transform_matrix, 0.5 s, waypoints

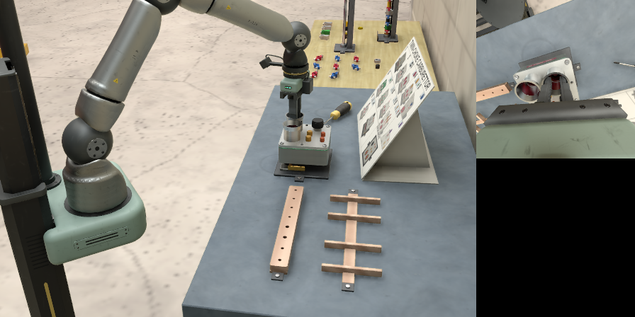R 589 -32 125, 0 0 -100, 77 64 0, 16. Base. Camera -150 -1234 746, 37 80 -47, 90 -44 -4
matrix: -0.643 0.766 0.002 0.589 0.766 0.643 0.002 -0.032 0.000 0.003 -1.000 0.125; gripper: 0.016
base: 0.000 0.000 0.000

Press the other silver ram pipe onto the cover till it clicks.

matrix: -0.639 0.769 0.004 0.592 0.769 0.639 0.000 -0.031 -0.003 0.003 -1.000 0.123; gripper: 0.023
